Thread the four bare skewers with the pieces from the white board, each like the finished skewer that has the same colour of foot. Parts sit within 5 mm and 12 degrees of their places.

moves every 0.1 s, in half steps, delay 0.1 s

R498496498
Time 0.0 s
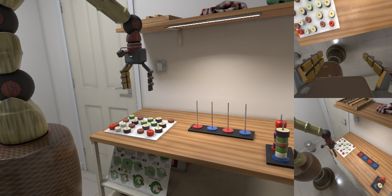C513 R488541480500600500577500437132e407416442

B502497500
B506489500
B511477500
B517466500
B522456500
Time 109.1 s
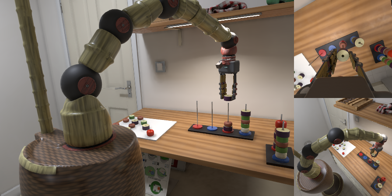C513 R602565518500600500564500423043e520456463

R498508498
R498522498
R498534498
R498540500
R496560500
R496580500
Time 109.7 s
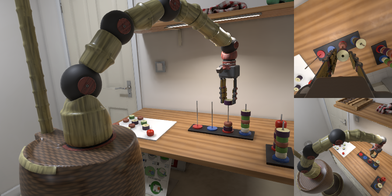C513 R602572518500600500564500423043e521459464

R496586498
R498580498
R498560498
R496540500
R496518500
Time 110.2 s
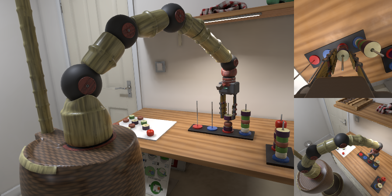C513 R602593518500600500564500423043e526469467

R496506498500500500509
hold
hold
hold
R498498500
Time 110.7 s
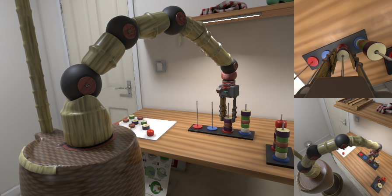C513 R602596518500600500564500423046e527471468

hold
hold
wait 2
R496476500
R496454500
R498420500
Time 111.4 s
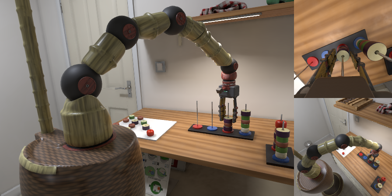C513 R602595518500600500564500423052e527470468

R496402498
R496384500
R486388504
R461406521
R431430538
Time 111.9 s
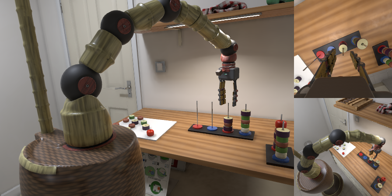C513 R601571519500600500564500423052e521458464

R409460550
R401482555
R399498557
R399504557
R399508555
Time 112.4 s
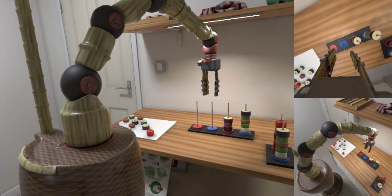C513 R580561532501600500564499423052e507448468

R401510555
R401514555
R403520554
R403522552
R405524552
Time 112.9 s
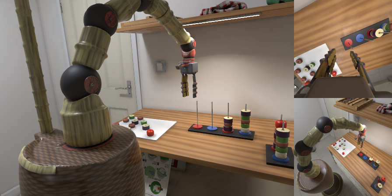C513 R554566547501600499564499423052e495445475

R405528552
R405530550502498502500
R407530550
R407528552
R405530552
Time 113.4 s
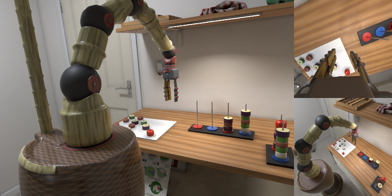C513 R529574562500600500564499424052e485448484

R405532550
R407530550
R407528550
R407528552
R407532550
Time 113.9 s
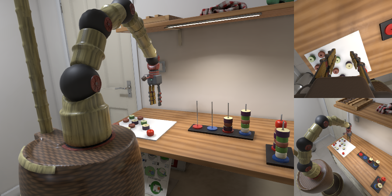C513 R504583577500600500565499424052e475454494

R409534550
R411540548
R425546542
R441550532
R468544517
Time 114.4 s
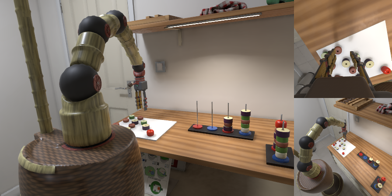C513 R481594591501600499565499424052e464464505

R488534504
R500516498
hold
R502496496
hold
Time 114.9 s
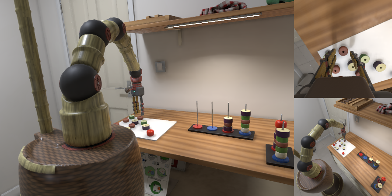C513 R477602594500600500565500424052e462470509

hold
R500496498
R502494496
hold
hold
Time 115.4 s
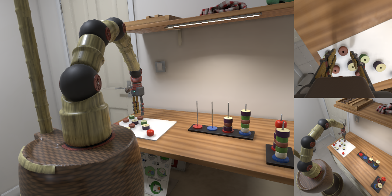C513 R477602594500600500565500424052e463470509

R502496496
hold
hold
R500514498
R502530498500500500490
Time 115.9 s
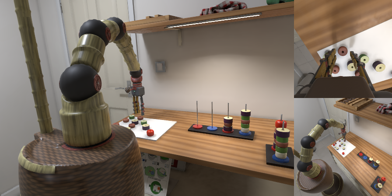C513 R477602594500600500565500424052e463470509

R502538498
R502530500
R500518496
hold
hold
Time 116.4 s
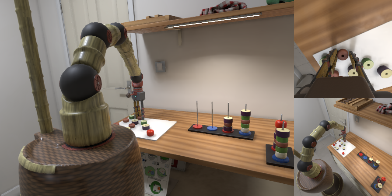C513 R478610594500600500565500424042e463475511

hold
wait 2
R500496498500500500497
hold
hold
R500496496
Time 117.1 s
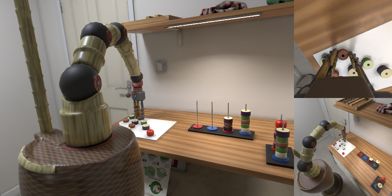C513 R478610594500600500565500424042e463475511

hold
hold
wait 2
R500476496
R506456494
R526434483
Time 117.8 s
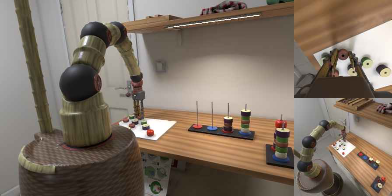C513 R478608594500600500565500424040e463474511

R549426465
R569426456
R583436450
R587448446
R589452446
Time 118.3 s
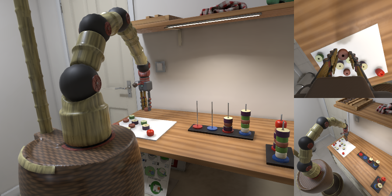C513 R493591584500600500565500424040e469461501

R589452446
R589450446
R589450446
R591452444
R591452446
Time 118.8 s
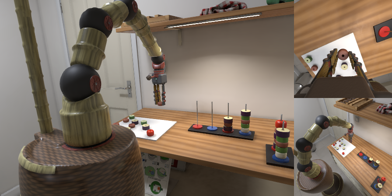C513 R516579570500600500565501424040e479451490

R591454444
R591458444
R593464442
R595468444
R595470444
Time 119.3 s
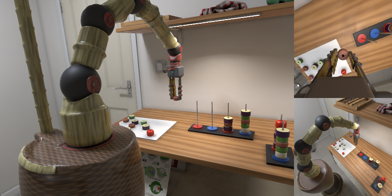C513 R541569555499600500565501424040e489446480

R595476442
R597482440
R597488440
R597490440
R597494440
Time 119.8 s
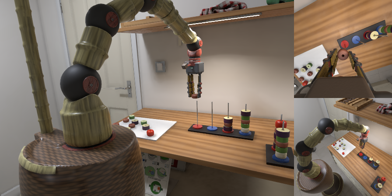C513 R566565540499600500565501424040e500446472

R598496439
R597498442
R595498442
R587496446
R575496452
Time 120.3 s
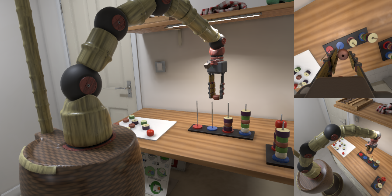C513 R592565525499600500565501424040e513452466

R553496465
R535494477
R514496490
hold
R496496500
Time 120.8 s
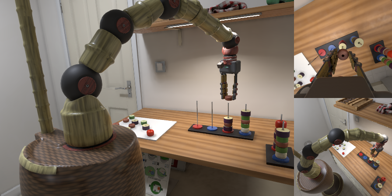C513 R603565518499600500565501424040e520456463

R496494500500500498500
hold
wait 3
R496496500
R494496500
R494496500
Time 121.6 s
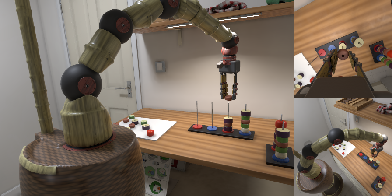C513 R602565518500600500565500424040e520456463

hold
hold
R494508500
R494518500
R494528500
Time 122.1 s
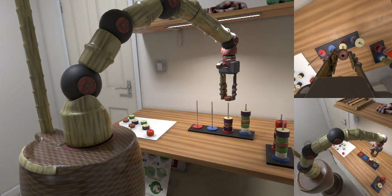C513 R602566518500600500565500424040e520456463

R498530500
R496546498
R498560498
R496570498
R498564500
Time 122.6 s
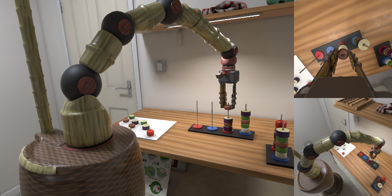C513 R602579518500600500565500424040e522461465

R496550500
R496530500
R496514498
R496504498500500500510
hold
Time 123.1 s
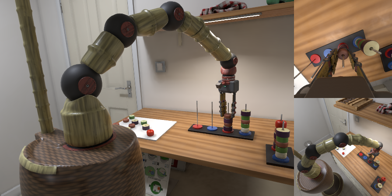C513 R602590518500600500565500424040e525467467

R498498500
hold
R498496500
hold
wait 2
R496476498
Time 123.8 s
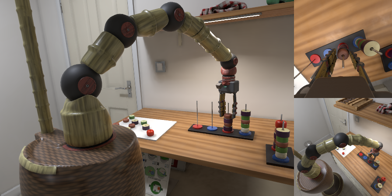C513 R602590518500600500565500424050e525468467

R496452498
R498420500
R494400498
R482388500
R462398499
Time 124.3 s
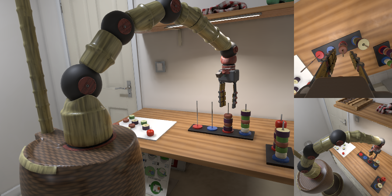C513 R601573518500600500565500424050e522460465

R428436502
R398476503
R382510503
R384522503
R386530503
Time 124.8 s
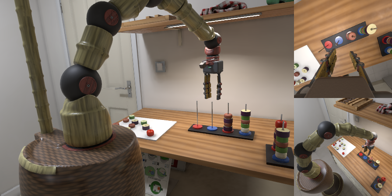C513 R579564519500600500565500424050e507445462

R388532503
R390532501
R390534499
R388534499
R388534501
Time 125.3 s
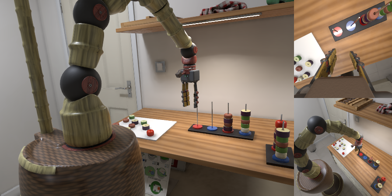C513 R550574520501600500565499424050e493438462

R390534501
R390534501
R390534501
R392534499
R394538499
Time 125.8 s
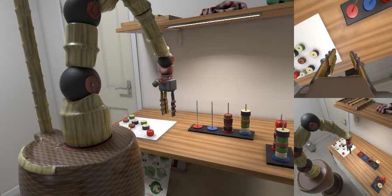C513 R521583522501600499565499424050e481435463

R396542499502500502500
R408546500
R426550500
R454546499
R478536499
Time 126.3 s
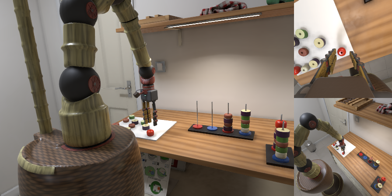C513 R497596522501600500564499424050e472438469

R494516498
hold
hold
hold
R500498498
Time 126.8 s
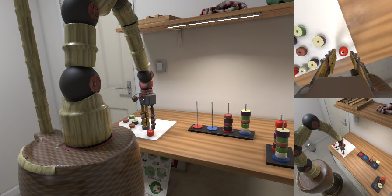C513 R495600522500600500564500424050e472441472

hold
R502498498
R504498496
R504498496
hold
